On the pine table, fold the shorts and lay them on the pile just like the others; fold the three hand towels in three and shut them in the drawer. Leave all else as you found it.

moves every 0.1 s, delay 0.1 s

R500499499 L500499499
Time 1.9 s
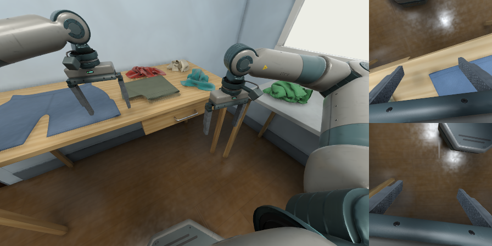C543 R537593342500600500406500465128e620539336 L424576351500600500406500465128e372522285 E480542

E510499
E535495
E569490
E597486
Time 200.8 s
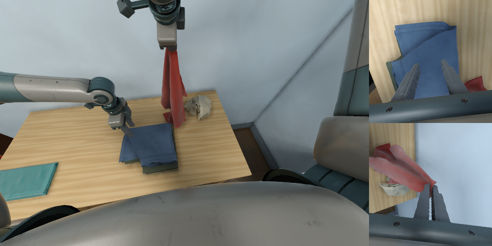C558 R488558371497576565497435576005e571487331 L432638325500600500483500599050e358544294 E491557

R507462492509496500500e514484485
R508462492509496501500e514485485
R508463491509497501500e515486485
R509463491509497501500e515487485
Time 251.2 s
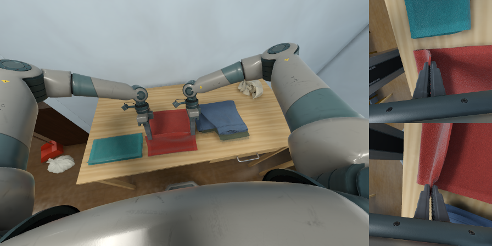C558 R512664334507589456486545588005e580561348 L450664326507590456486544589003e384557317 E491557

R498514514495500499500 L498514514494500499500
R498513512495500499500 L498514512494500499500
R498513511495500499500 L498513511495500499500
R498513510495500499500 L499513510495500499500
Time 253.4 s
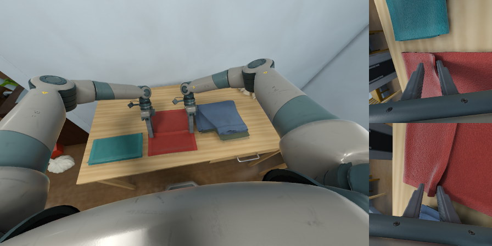C558 R510674344508583444487556582029e569574348 L448674336508583444487556582030e395571320 E491557

R498502515509500501500 L498501514509500501500
R498503517511500502500 L497502517511500502500
R497503519513500502500 L498503519512500502500
R497503520514500502500 L497504520514500502500
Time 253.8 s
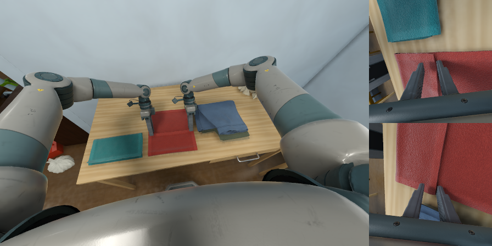C558 R509675349507588453486548587029e570572348 L448675340507588453486548587030e394568321 E491557

R496503521515500502500 L497503520515500502500
R496503523516500503500 L496503521516500502500
R496500524516500503500 L496500523516500502500e497487501
R496497526515500503500 L496497524515500502500
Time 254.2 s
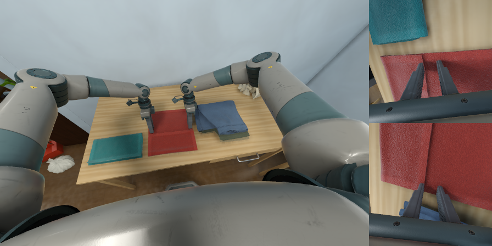C558 R508676356505594467485533593029e571568349 L446676347505594467485533593030e392565320 E491557

R496491528514500502503e498485503 L496491528514500502503
R495486533513500502500e496483503 L495485532513500502500
R494483536513500502503 L493483535513500502506
R494482540512500502500 L491482539512500502500
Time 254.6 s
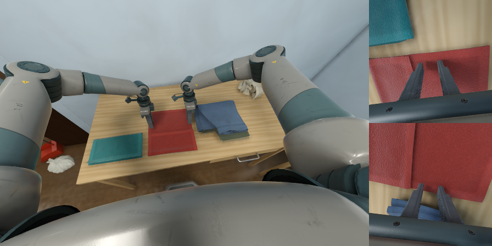C558 R507674365503598481485519597035e572563349 L445674356503598482485519597036e391560320 E491557

R494484542510500501506 L490484541510500502506
R493488545507500501500 L490487543507500501500
R493492545505500501504 L491492543505500501504e515505507
R494498543504500501500 L491498542504500501500e519508508
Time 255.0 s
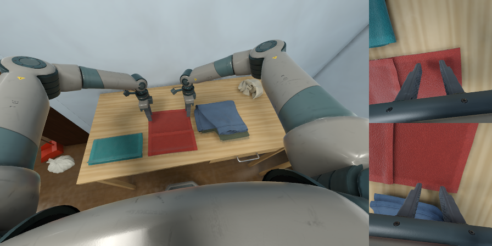C558 R505670379501600491484509598045e570560350 L442670369501600491485509598046e392557321 E491557

R495501538 L492502537
R495504532 L492504531
R497504523502500500500 L494504522502500500500
R498503513
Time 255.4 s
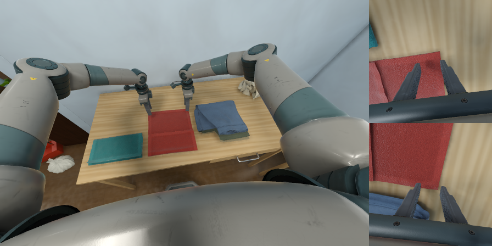C558 R503670390501600494485506599045e565562350 L439670381501600494485506599046e397559323 E491557

R499501505501500500503 L499500505501500500503
L500499501
hold
hold
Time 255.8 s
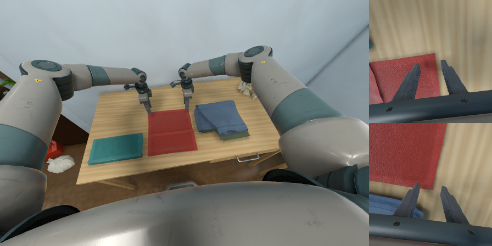C558 R502671393501600494484506599048e563564350 L439671383501600495485506599049e398561324 E491557

R500499499
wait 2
R497508495501500500500 L500508500501500500500
R495517492 L499517502
R495521491 L499522502
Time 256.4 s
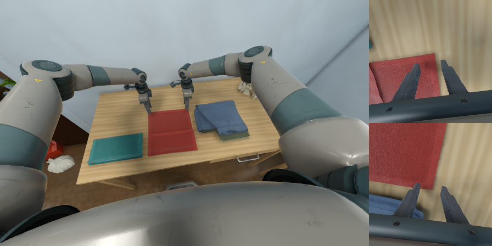C558 R502671393501600495484505599048e562564350 L438671383501600495485505599049e398561324 E491557

R497520494501500500500 L499520501501500500500
R499516497 L500516500
R500512498 L500512498
R500509498 L500509498
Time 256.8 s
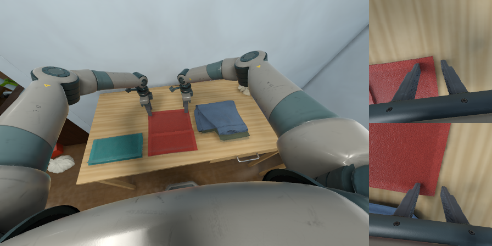C558 R501678391501600495484505599048e561568349 L438678384501600495485505599049e400566323 E491557

R501506499500500500495 L500506499501500500495
R501503498 L501503498500500500500
R501501497500500500490 L501501497500500500490
R501501496 L501501496
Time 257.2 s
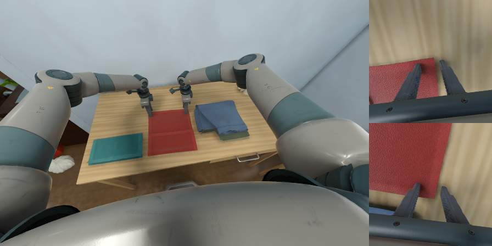C558 R501680391501600495484505599048e560570349 L438680384501600496485504599044e401568323 E491557

R501501495499500500486 L501501495499500500496
R501501495 L501501495
R502501495499500500494 L501501495499500500493
R502501495499500500500 L501501494499500500500
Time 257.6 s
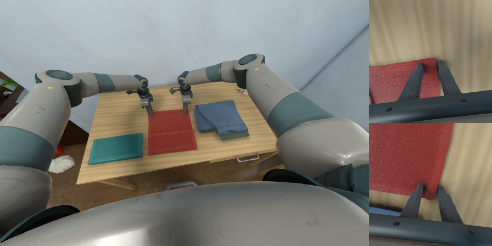C558 R501680390501600495484505599034e560570349 L438680383501600495485505599034e401569324 E491557

R502501495499500500496 L501501494499499500497
R501501495498500500500 L501501494498499500500e506501502
R501501495498500499495 L500501494498500500495e505504502
R501501494497500499500 L500501494497500500500e507504502
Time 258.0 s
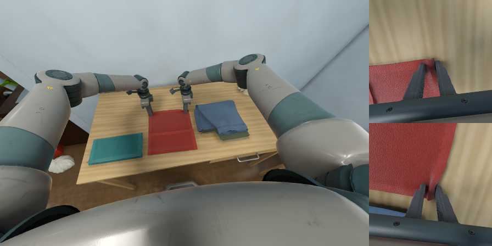C558 R501680389501600493484507599024e560570349 L439680382501600494484506599024e401568324 E491557

R501501495497500499496 L500501494497500500495
R501501494 L501501494497500500500
R501501494498500500493 L501501495498500500493
R501501494499500500493 L501500495499500500493
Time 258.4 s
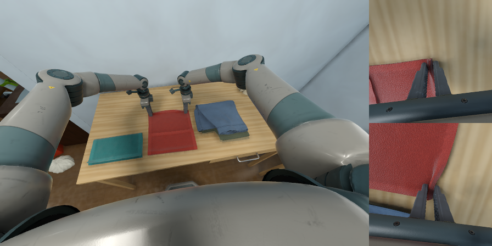C558 R501680388502600491484510598015e559571349 L439680381501600491484509598014e401568324 E491557

R501501495 L501501495
hold
hold
R501501497
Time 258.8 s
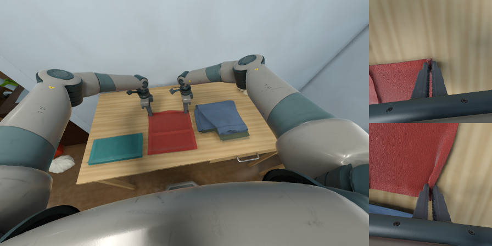C558 R501680387502599490484510598008e560571349 L439680380501600490484510598006e401568324 E491557

hold
hold
R501493495501500500500 L501493494501500500500
R502485493502500501500 L502485490502500500500
R503478490504500501500 L503477486503500500500
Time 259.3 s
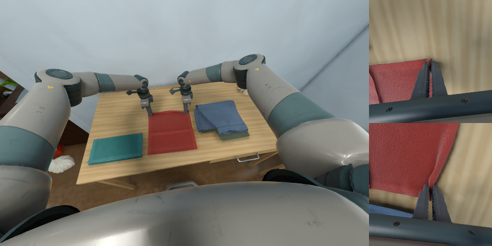C558 R501680386502599490484510598008e560570349 L439680379501600490484510598006e401568323 E491557

R503473487504500501500 L503473484504500501500
R503472484504500501500e515474503 L503472481504500501500
R503472483504500501500 L503472480504500501500
R504472481506500501500 L503472478506500501500e483469494
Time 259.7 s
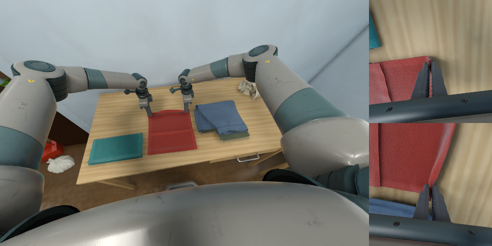C558 R502672383500600495484505599007e566563350 L440672375500600495484505599006e395560322 E491557

R504471478507500501500 L504471476507500501500
R504469474508500501500 L505469472508500501500
R505469470509500501500 L505469469508500501500
R505471467509500501500 L505472467509500501500e475483485
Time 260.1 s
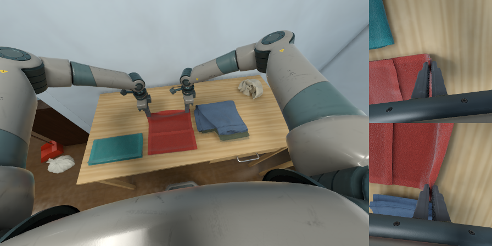C558 R503664376499600502484497599007e572554350 L441664368499600503484497599006e388550319 E491557

R506476466509500501500 L505475467509500501500e476491485
R505480466508500502500 L506480467509500501500
R505483467508500502500 L505483468509500501500
R505487467508500502500 L506487467509500501500
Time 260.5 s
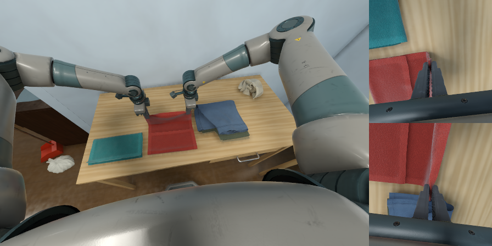C558 R505655367498599513484487598007e578545350 L443655358498599513484487598006e381544315 E491557

R505489466509500501500 L506490466508500501500
R506492465509500501500e503498499 L505492466508500502500
R506494465509500501500e502500500 L505494466509500502500
R506498464509500501500e500505501 L506498465509500501500
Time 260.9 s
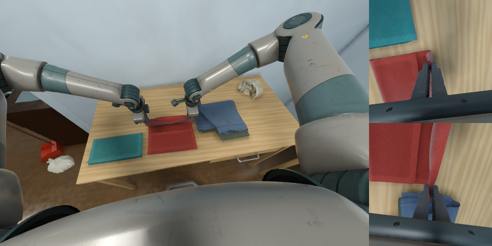C558 R507652357496597522485478596007e581543349 L444652348496597522485478596006e377543312 E491557

R505502464509500502500 L506502463509500501500
R505508462508500502500 L507507462509500501500
R505511462508500501500 L506511462509500501500
R506514463509500501500 L506514463509500501500
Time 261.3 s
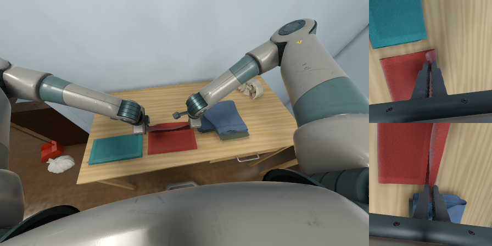C558 R508654346495595531485468594007e581546349 L446654337495595531485468594006e376548312 E491557

R505516465509500501500e487535502 L506516465509500502500
R505517468509500501500e485536501 L506516468508500502500e507542501
R504517470508500501500e484536500 L505517471508500501500e503548495
R504518473507500501500e485538498 L505518473508500501500e502548493
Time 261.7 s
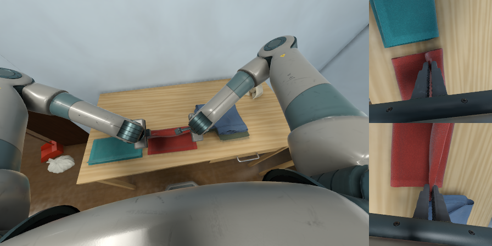C558 R510659335494591540485460590007e577557350 L447659327493591540486459590006e377559312 E491557

R503518475507500502500e486538497 L504518475508500501500e504547492
R503518478507500502500 L504518478507500501500e504546490
R503517480507500501500 L504517481507500501500e501547486
R503516484507500501500 L503516484506500501500e501541486
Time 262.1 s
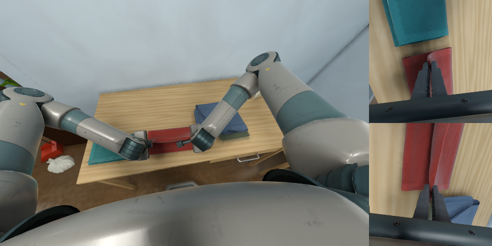C558 R511665328492588547486453587007e573569349 L449665319492588547486452587006e378574310 E491557

R503515486 L502515486506500501500
R502514488505500501500 L502514488505500501500
R502512490504500501500 L502513490504500501500
R502512492504501501500 L502511492504500500500
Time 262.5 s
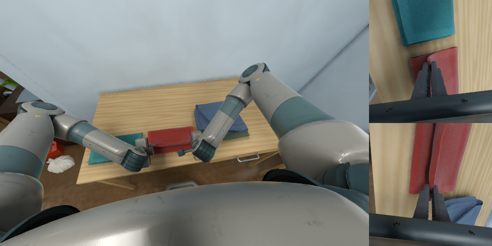C558 R512669324491585552486447584007e569578347 L449669315492585552487447584006e379586306 E491557

R501510494504500500500 L501510494504500500500e500518490
R501507496503500500500 Le498514491
hold
hold
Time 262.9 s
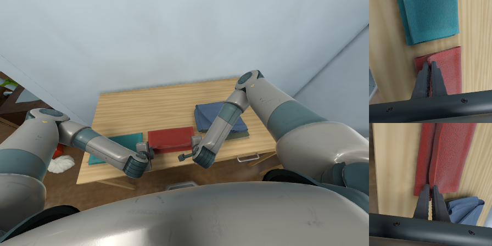C558 R512673322491583555487444582007e567584346 L450673314491583555487444582006e380591304 E491557

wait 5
R501499499
hold
hold
R501499500500500500517 L500499498500500501518
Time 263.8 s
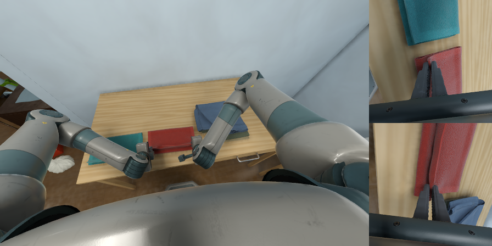C558 R512673322491583555487444582007e567585345 L450673314491583555487444582006e379592303 E491557

R500499501
L501500497
R500500500499500500500 L501500497499500500500
R501500496496500500500 L502500494496500499500
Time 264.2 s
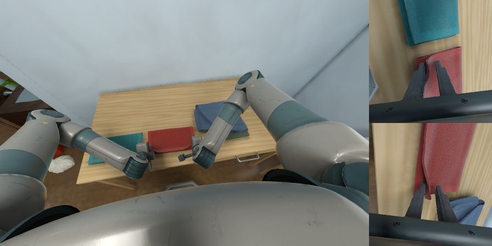C558 R512673323491583555487444582024e567584346 L450673313491583555487444582024e380592303 E491557

R502500492492500499500 L502499491492500498500
R502499487488500498500 L502499488488500498500
R503500484485500498500e517488501 L502500485486500498500
R503501482483500498500e523491499 L503501483484500497500
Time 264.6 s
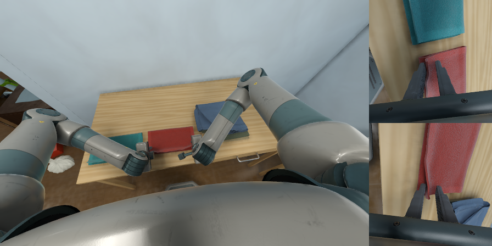C558 R513673320492587548486452586024e569582346 L450673311492587548486451586024e379591303 E491557

R503502482482500498500e525492498 L504502481482500497500
R503502480482500498500 L504501480482500497500
R503502479482500497500 L504502478481500497500
R504502477481500497500 L504502477481500497500
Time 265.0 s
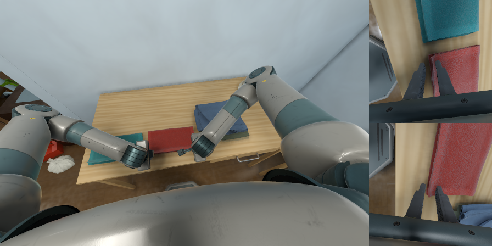C558 R513674315495595531485469594024e575580346 L451674305495595531485469594024e376586304 E491557

R503500477481500497503 L504501478481500497503
R503496480481500497500 L503496480481500497500
R503490484482500498503 L503490484482500497503
R502479490484500498500e507468505 L502479490484500498500
